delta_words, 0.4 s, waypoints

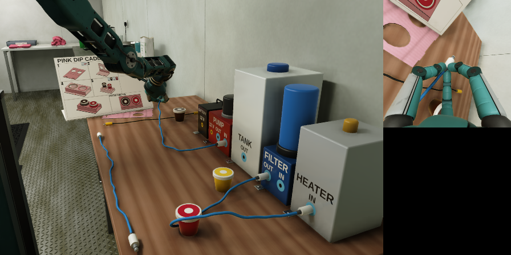R -149 368 1392, 8 66 75, 89 -38 24, 6, tips 0 -11 153, 9 5 152, -11 6 153. Base. Camera 450, 0 35 94, 100 0 0

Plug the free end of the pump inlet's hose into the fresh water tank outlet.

R right 33 up 110 near 105 tipaway 13 cw 16 tipright 4 close 6t500505498i495497497m507496496 B500500500
